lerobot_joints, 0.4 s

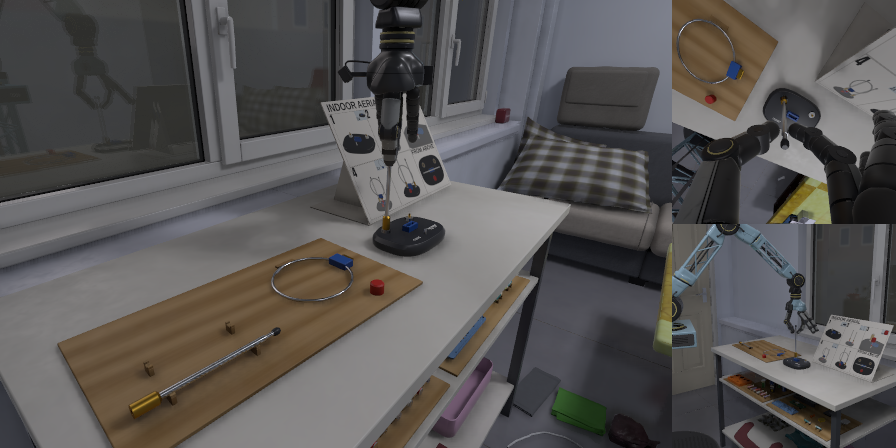R joints 8 32 6 101 -5 47 48, 726 -35 194, 0 -1 -100, 68 -73 1, 11, tips 0 -18 176, 30 116 164, 0 16 178, -30 119 162. Torso joints 473. Camera 152 457 352, 78 -50 -38, -54 -84 0
{"j1.pos": 7.6, "j2.pos": 32.0, "j3.pos": 6.3, "j4.pos": 101.1, "j5.pos": -5.2, "j6.pos": 47.0, "j7.pos": 48.4, "grip.pos": 7, "thumb_x.pos": 0.0, "thumb_y.pos": -18.2, "thumb_z.pos": 175.5, "index_x.pos": 30.3, "index_y.pos": 116.4, "index_z.pos": 163.6, "middle_x.pos": 0.0, "middle_y.pos": 16.2, "middle_z.pos": 178.3, "ring_x.pos": -30.3, "ring_y.pos": 118.6, "ring_z.pos": 162.2, "t1.pos": 472.6}

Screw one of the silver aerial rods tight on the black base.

{"j1.pos": 16.7, "j2.pos": 33.1, "j3.pos": 18.1, "j4.pos": 101.2, "j5.pos": -13.2, "j6.pos": 47.6, "j7.pos": 10.4, "grip.pos": 7, "thumb_x.pos": 0.0, "thumb_y.pos": -18.5, "thumb_z.pos": 176.5, "index_x.pos": 30.3, "index_y.pos": 124.5, "index_z.pos": 157.0, "middle_x.pos": 0.0, "middle_y.pos": 16.3, "middle_z.pos": 178.2, "ring_x.pos": -30.3, "ring_y.pos": 123.7, "ring_z.pos": 157.6, "t1.pos": 472.7}
